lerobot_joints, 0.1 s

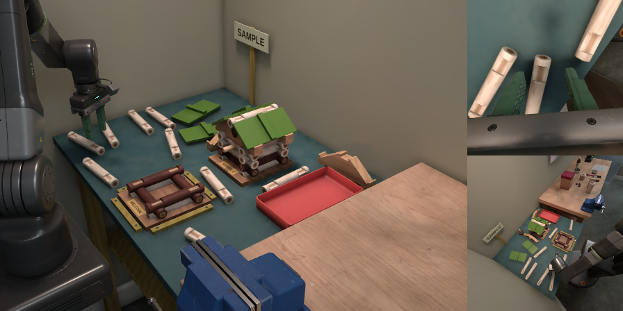R joints -56 32 100 0 48 118, 349 312 82, 0 0 -100, -88 -47 0, 47. Torso joints 447. Base. Camera -93 -884 743, 52 67 -52, 79 -62 -1
{"j1.pos": -56.0, "j2.pos": 31.8, "j3.pos": 100.0, "j4.pos": -0.1, "j5.pos": 48.3, "j6.pos": 118.1, "grip.pos": 42, "t1.pos": 447.0, "forward.pos": 0.0, "left.pos": 0.0, "turn_left.pos": 0.0}

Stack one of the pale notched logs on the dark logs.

{"j1.pos": -59.4, "j2.pos": 34.6, "j3.pos": 95.6, "j4.pos": -0.1, "j5.pos": 50.0, "j6.pos": 130.4, "grip.pos": 42, "t1.pos": 446.9, "forward.pos": 0.0, "left.pos": 0.1, "turn_left.pos": 0.0}
